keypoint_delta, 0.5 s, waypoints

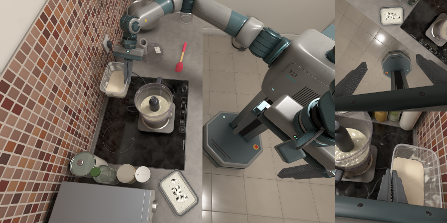R -192 716 502, -16 82 -55, -99 -9 14, 3. L 234 416 91, 0 100 0, -64 0 77, 128. Camera 946, 1 91 42, 100 -2 0

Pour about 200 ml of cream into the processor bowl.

R517403455508516529518512513 L500500500
